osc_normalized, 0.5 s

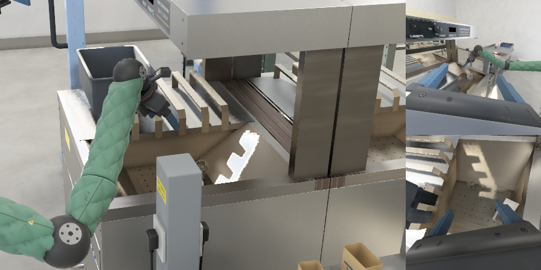R 910 94 358, 52 29 -80, 45 -89 -3, 94. L 537 490 599, 58 -81 -7, -81 -56 -17, 110. Camera 442 -1615 1149, 29 85 -43, 95 -31 3

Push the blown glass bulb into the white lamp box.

[0.488, 0.315, -0.420, -0.093, 0.184, -0.218, -0.53, 0.000, 0.000, 0.000, 0.000, 0.000, 0.000, -1.00]
